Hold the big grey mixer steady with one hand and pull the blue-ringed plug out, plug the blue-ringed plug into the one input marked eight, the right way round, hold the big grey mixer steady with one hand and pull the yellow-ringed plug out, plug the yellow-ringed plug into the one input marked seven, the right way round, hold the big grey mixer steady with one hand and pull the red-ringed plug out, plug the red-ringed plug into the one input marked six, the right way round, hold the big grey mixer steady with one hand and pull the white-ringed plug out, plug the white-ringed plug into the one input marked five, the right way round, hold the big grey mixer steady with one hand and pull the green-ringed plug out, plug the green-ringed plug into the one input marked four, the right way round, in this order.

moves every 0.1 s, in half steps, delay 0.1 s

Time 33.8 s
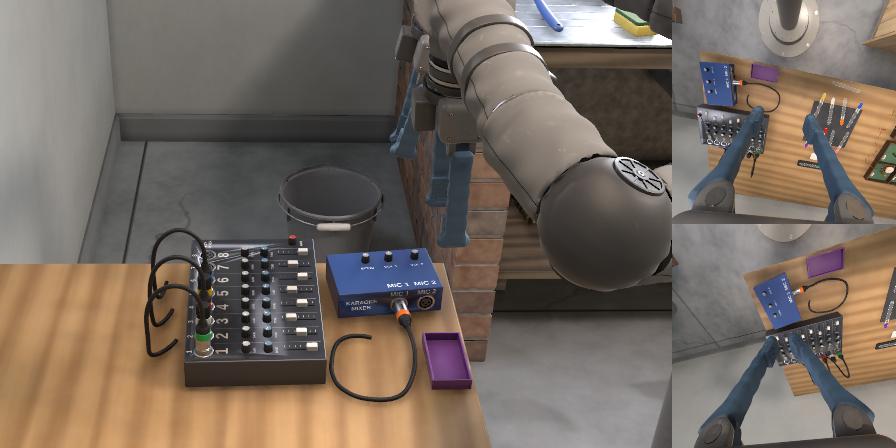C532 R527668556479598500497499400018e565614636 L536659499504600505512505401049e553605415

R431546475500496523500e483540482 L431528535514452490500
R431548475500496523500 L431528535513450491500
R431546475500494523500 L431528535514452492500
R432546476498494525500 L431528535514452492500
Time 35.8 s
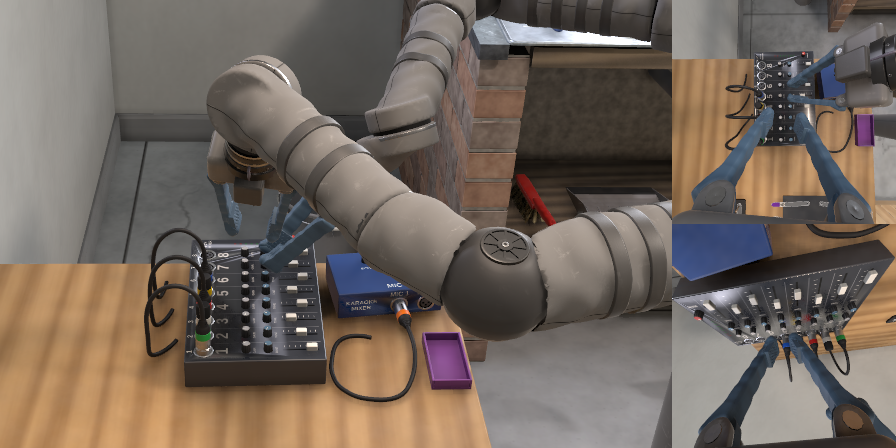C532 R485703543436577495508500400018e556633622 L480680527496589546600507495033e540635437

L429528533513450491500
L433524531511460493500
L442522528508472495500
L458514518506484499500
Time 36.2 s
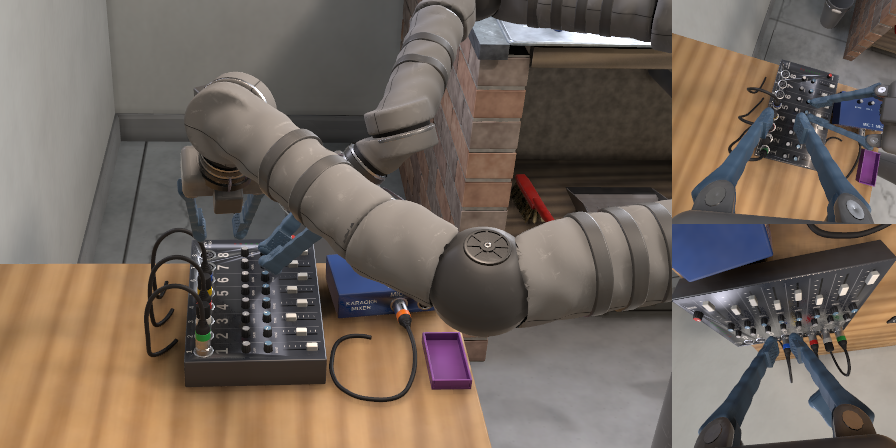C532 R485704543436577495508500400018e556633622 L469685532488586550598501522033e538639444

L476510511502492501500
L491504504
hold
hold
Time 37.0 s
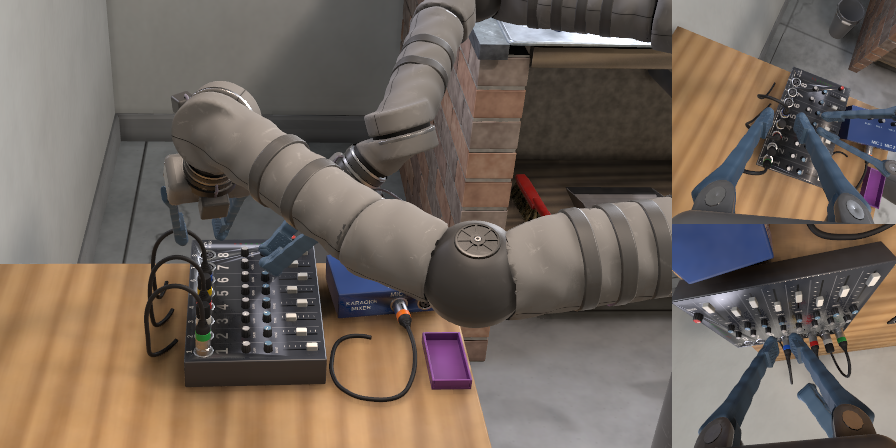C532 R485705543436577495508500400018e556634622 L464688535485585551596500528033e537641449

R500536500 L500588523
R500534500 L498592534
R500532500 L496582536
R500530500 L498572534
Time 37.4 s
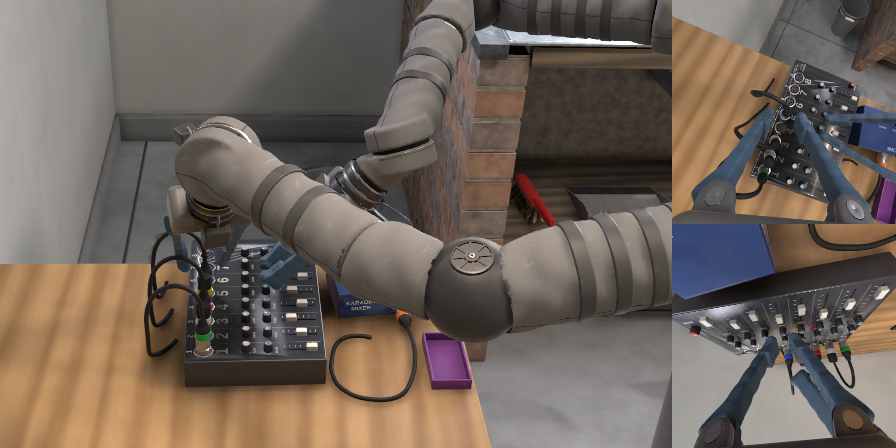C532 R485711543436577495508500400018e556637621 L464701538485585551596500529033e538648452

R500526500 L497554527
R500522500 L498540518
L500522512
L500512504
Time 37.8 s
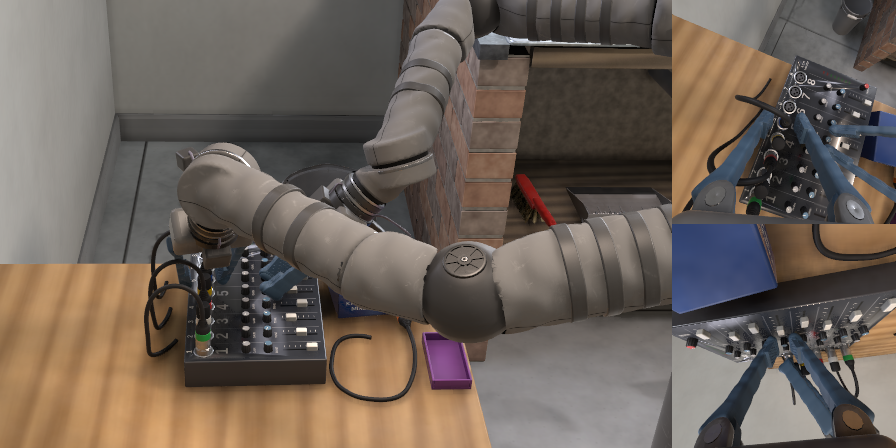C532 R485715543436576495508500400017e556640621 L463711543485585551596500529033e538652458

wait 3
R500512500
R500514500
R500516500
R500518500
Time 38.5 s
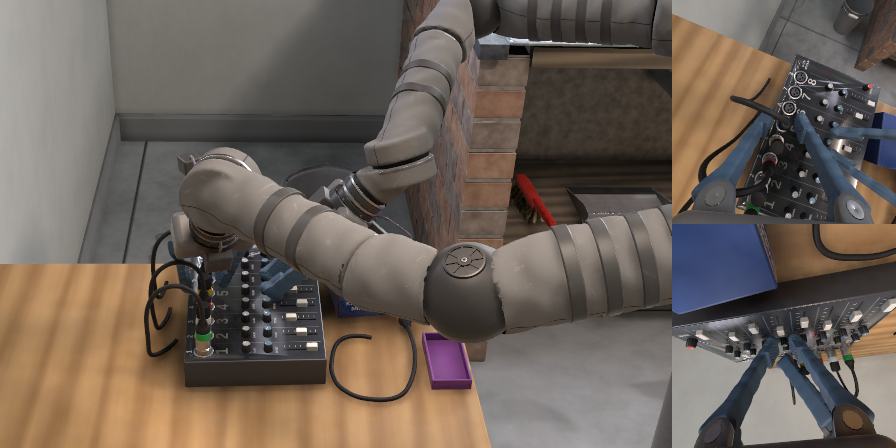C532 R485715543435576495508500400017e556640621 L463712543485585550596500529033e538653458

hold
hold
L500502500500500500467
hold
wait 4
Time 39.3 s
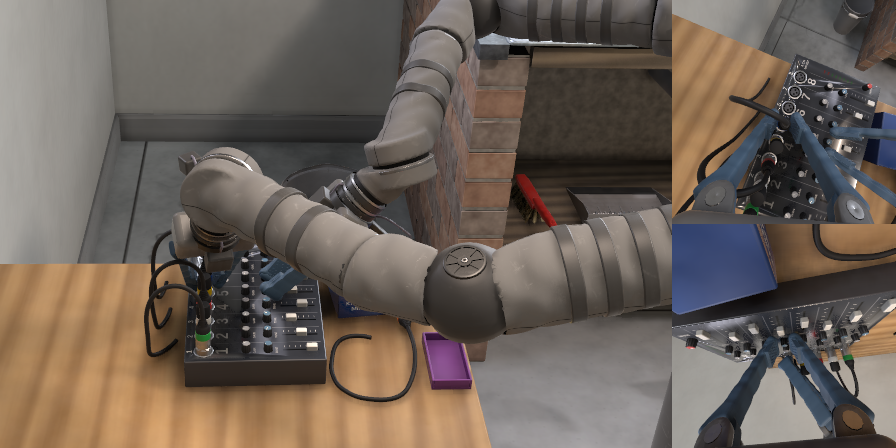C532 R485715543435576495508500400017e556640621 L463713543485585550596500529017e538653458

L497496501
L497490501
L497486501
L497482501
L497480501
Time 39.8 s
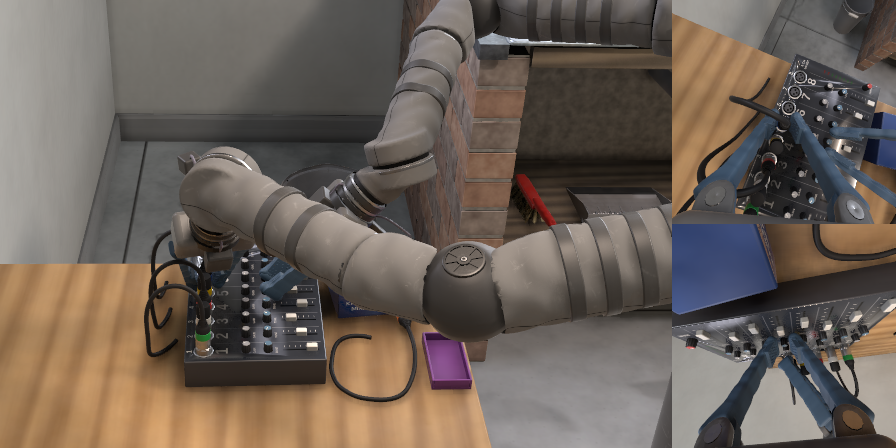C532 R485715543435576495508500400017e556640621 L463712543485585550596500529017e538653458

L499480502
L500482500
hold
hold
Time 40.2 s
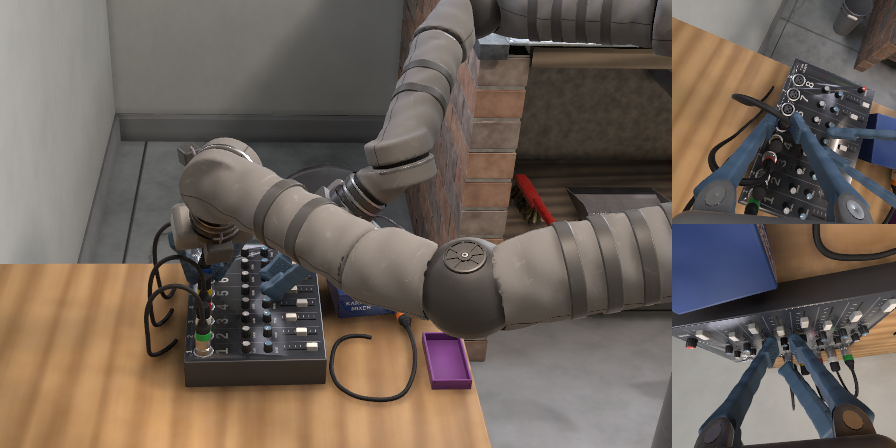C532 R485715543435576495508500400017e556640621 L463709543484585550596500529017e538651458

hold
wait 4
L499504497
hold
hold
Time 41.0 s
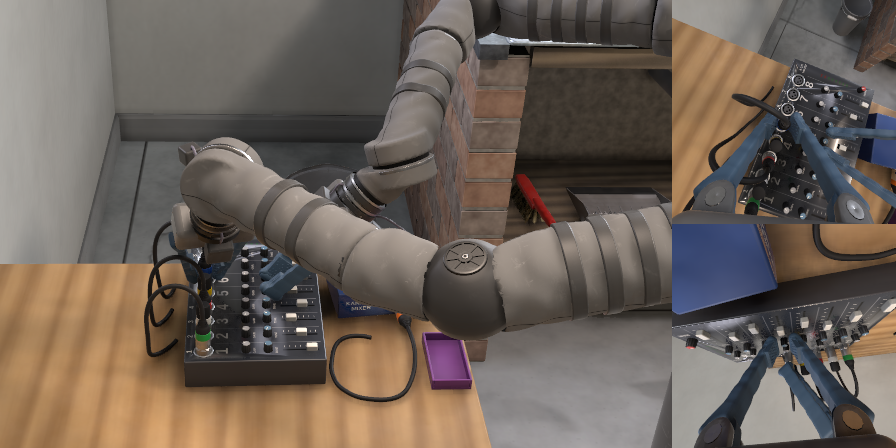C532 R485715543435576495508500400017e556640621 L463709543484585551596500529017e538651457

L498492499
L499480502
L499470513
L497470531
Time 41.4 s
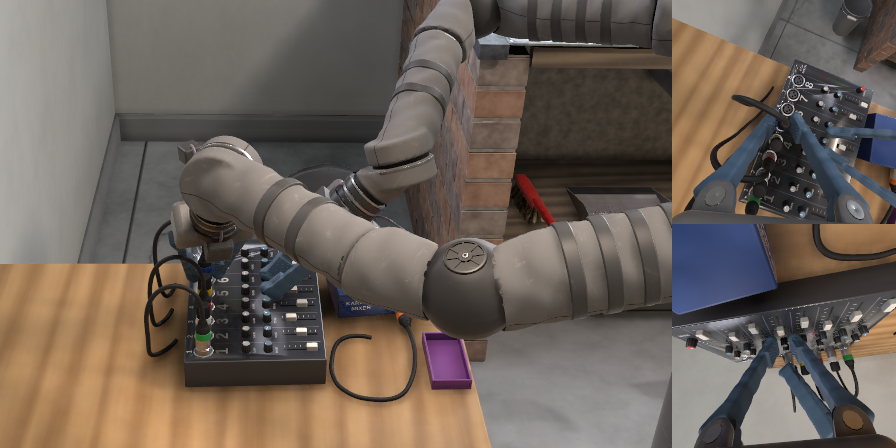C532 R485715543435576495508500400017e556640621 L463708543485585551596500529017e538651457

L494480565
L491492593
L489504607
L490512602
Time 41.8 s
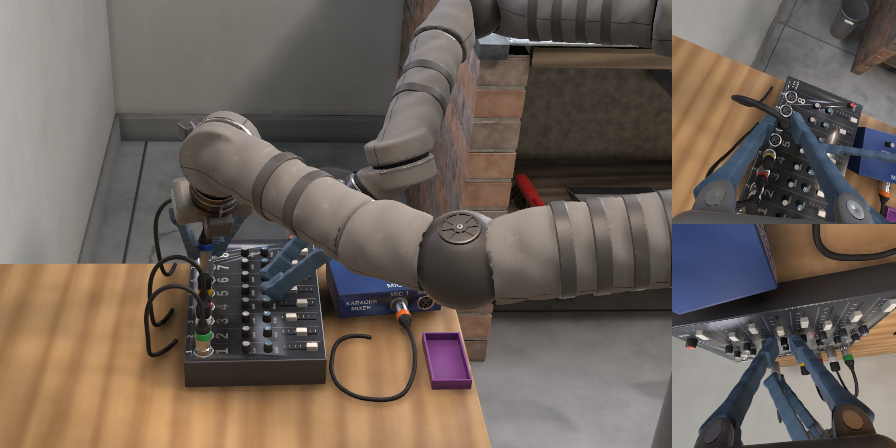C532 R485715543435576495508500400017e556640621 L463705553485585551596499529017e537648465

L493518576
L495522549
hold
L496510510
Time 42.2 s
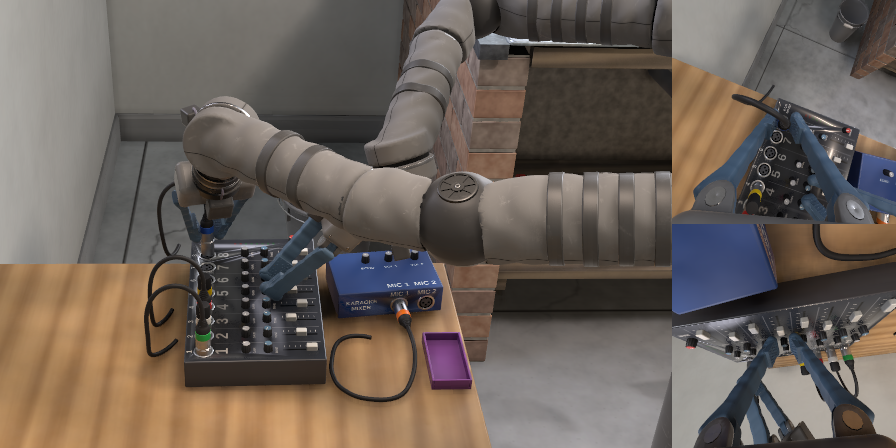C532 R485715543435576495508500400017e556640621 L462707565485585550596500529017e538647482

hold
hold
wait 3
L499500502
hold
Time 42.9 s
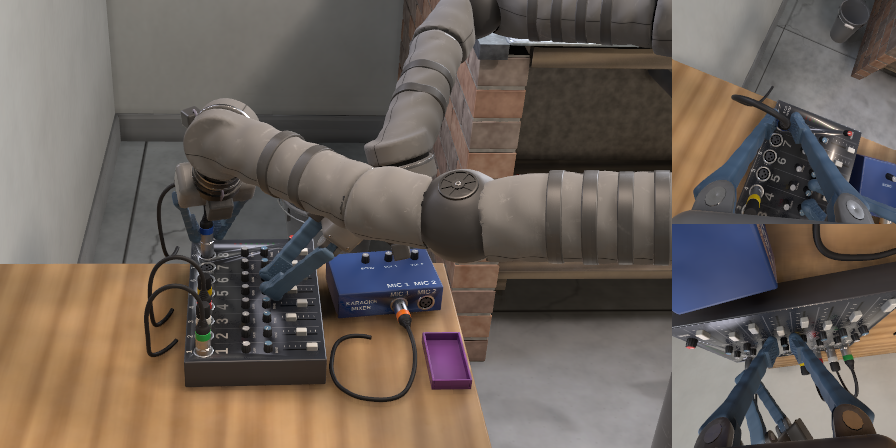C532 R485715543435576495508500400017e556640621 L462708566485585550596500529017e539647484

hold
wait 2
L499504502
L499506502
L499510502
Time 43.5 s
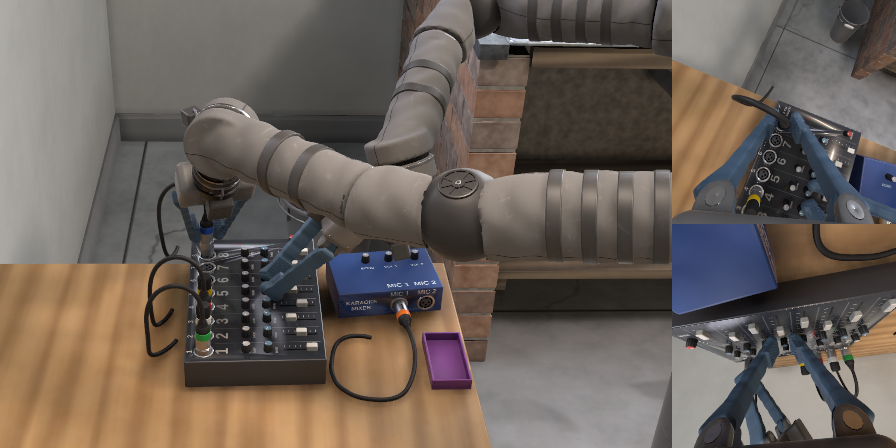C532 R485715543435576495508500400017e556640621 L462708566485585550596500529017e539647485

L497512501
L498514499
hold
hold
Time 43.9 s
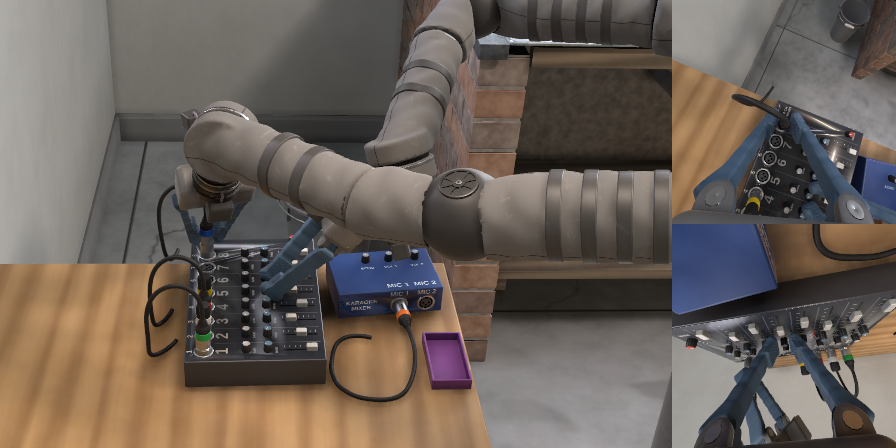C532 R485715543435576495508500400017e556640621 L462709567485585550596500529017e539647485

hold
hold
L500508500
L500516500
L500524500
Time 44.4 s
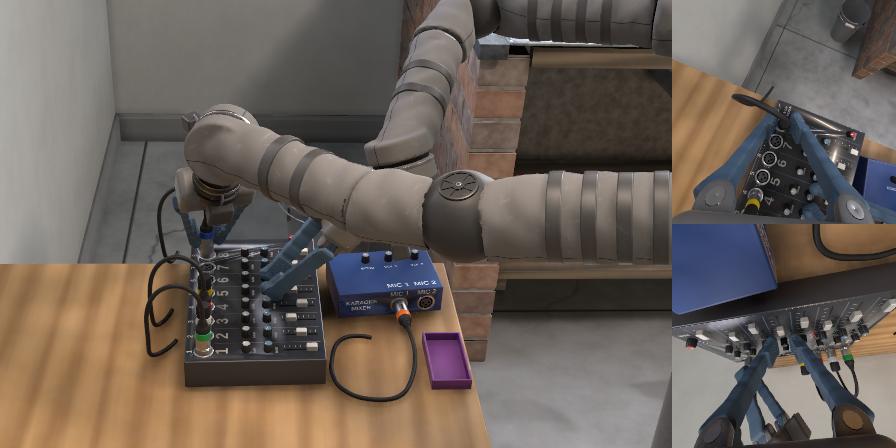C532 R485715543435576495508500400017e556640621 L462710566484585550596500529017e539648485

L501530498
L501532498
L501536498
R500520500 L501534498
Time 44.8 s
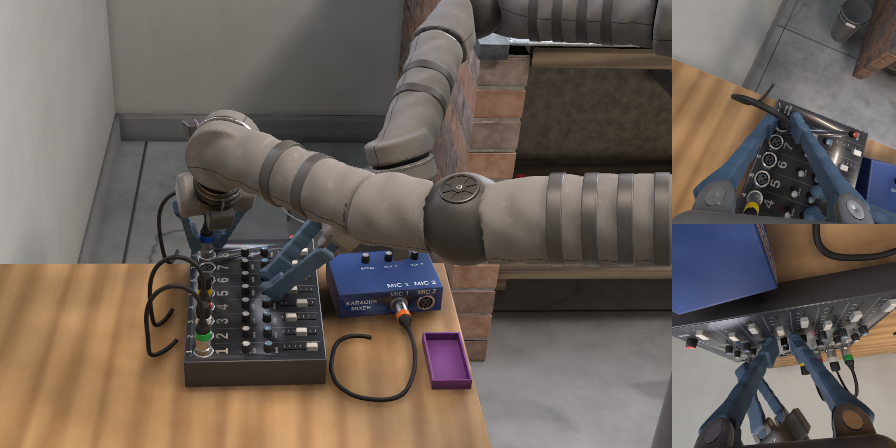C532 R485715543435576495508500400017e556640621 L462712566484585551596500529017e540649486

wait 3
L500512500
L497498501
L497496501
hold
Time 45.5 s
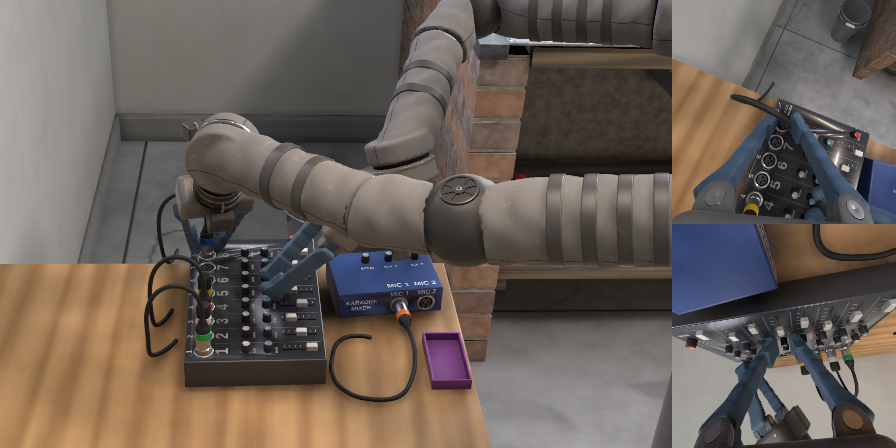C532 R485715543435576495508500400017e556640621 L462713566484585551596500529017e540649486

hold
R500518500
hold
hold
L498500499
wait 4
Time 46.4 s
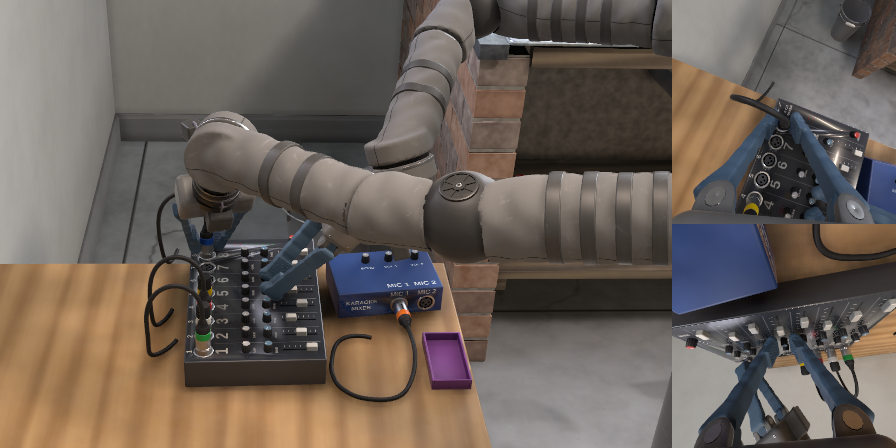C532 R485715543435576495508500400017e556640621 L462713566485585550596500529017e540649487

hold
hold
hold
L500500500500500500516
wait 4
L498502499
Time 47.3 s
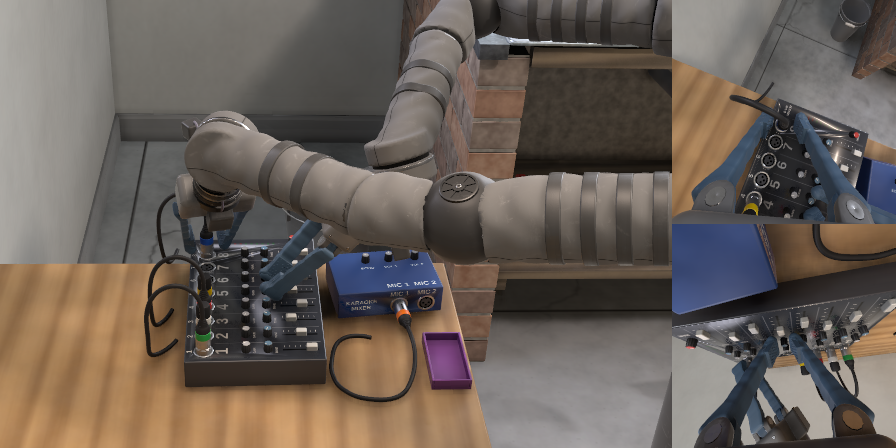C532 R485715543435576495508500400017e556640621 L462712567485585551596500529033e540649486

L498502496
L501496484
L506490464498500499500
L508486434494500498500
L507484410489502495500
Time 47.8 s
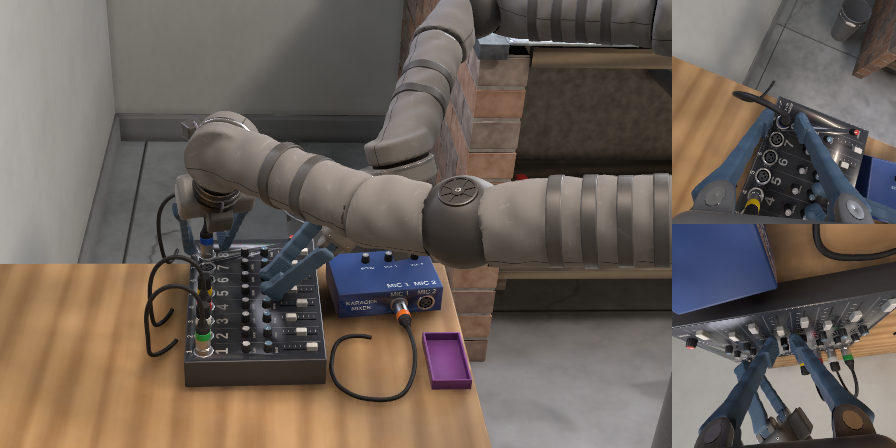C532 R485715543435576495508500400017e556640621 L462712564485585550596500529033e539649483

L503482393484502495500
L502482388485502493500
L503486398489500495500
L506494412
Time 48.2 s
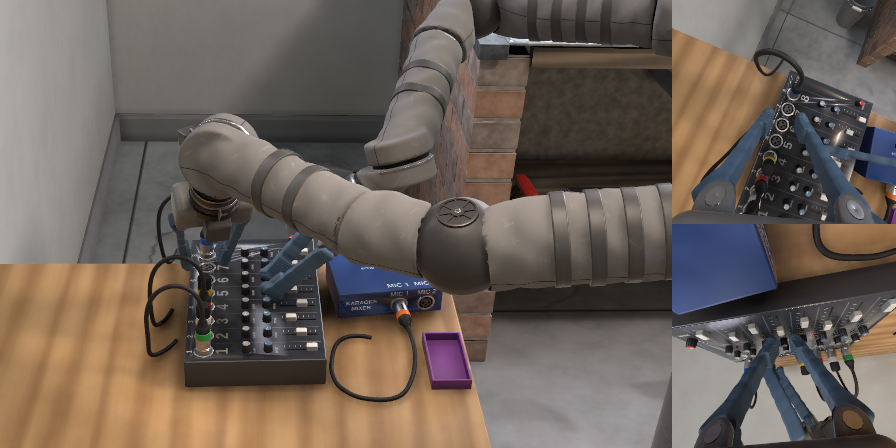C532 R485715543435576495508500400017e556640621 L463709549486589544596501529033e537647468

L508498434
L508500453
L507502474
hold
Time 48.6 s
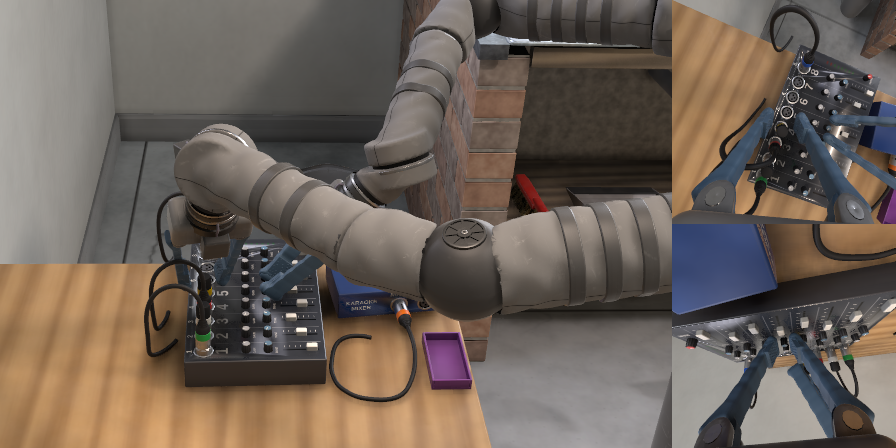C532 R485715543435576495508500400017e556640621 L464708536487590542596500529033e537646456

L500502496
hold
hold
hold
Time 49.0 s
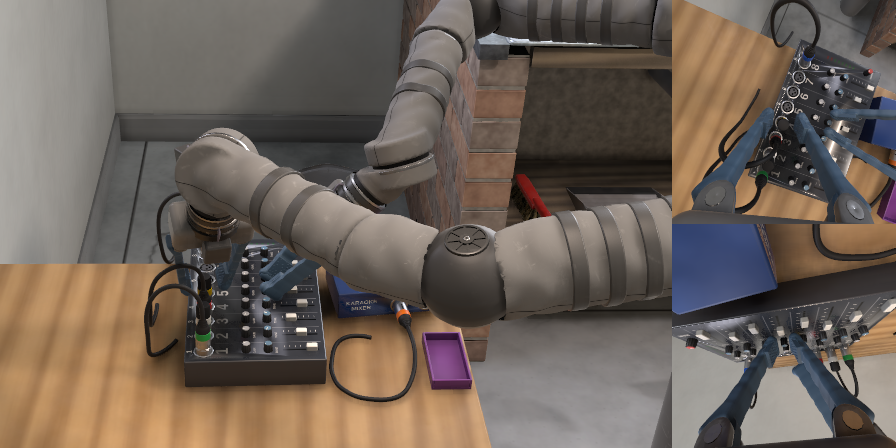C532 R485715543435576495508500400017e556640621 L464708535487590542596500529033e537646455

L498500499500500500467
hold
hold
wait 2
L499502502
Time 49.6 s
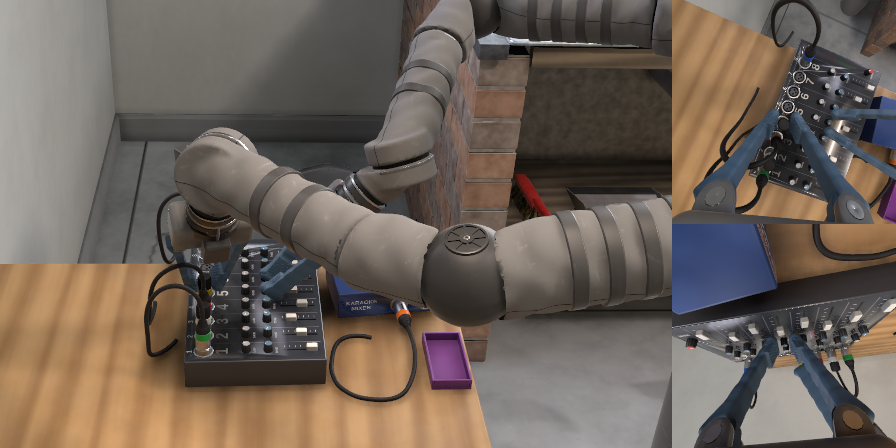C532 R485715543435576495508500400017e556640621 L464708535487590542596500529017e537646456

hold
L499498502
L497492501
L497486501
L497484501
L497480501
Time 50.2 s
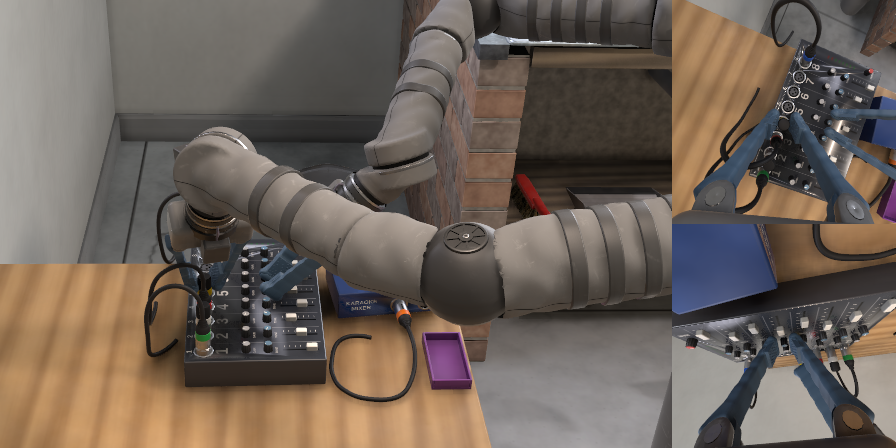C532 R485715543435576495508500400017e556640621 L464708535488590541596500529016e537646456

L497480501
L497482501
L498488499
L499500497
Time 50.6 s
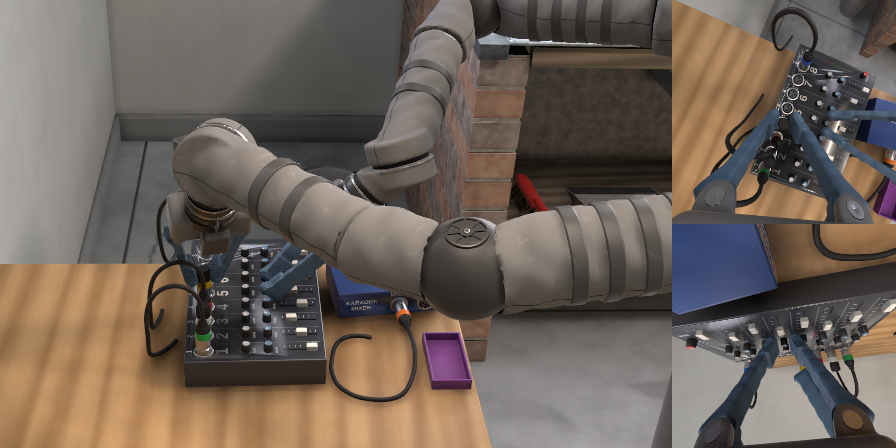C532 R485715543435576495508500400017e556640621 L464705536487590542596500529016e537644456

hold
L501504498
hold
hold
L501494498
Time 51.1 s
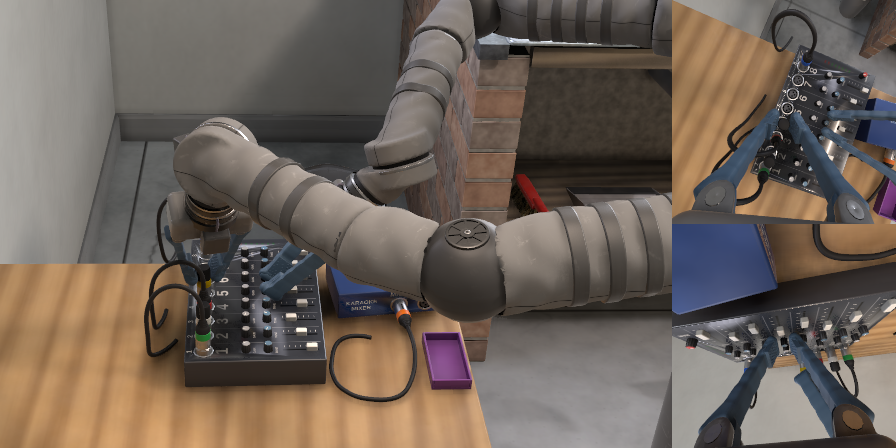C532 R485715543435576495508500400017e556640621 L464705536487590542596500529016e537644455

L500482500
L499474513
L496472533
L492480566
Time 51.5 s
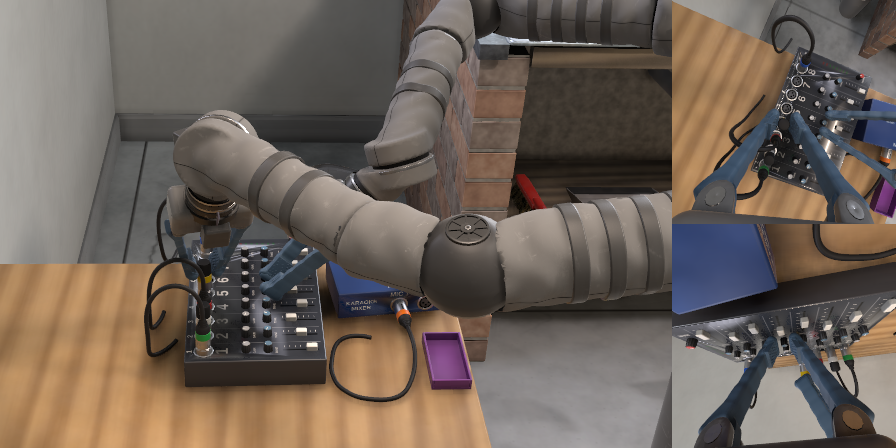C532 R485715543435576495508500400017e556640621 L464702536487590542596500529016e537643455

L491492593
L489504607
L491514601
L491518575
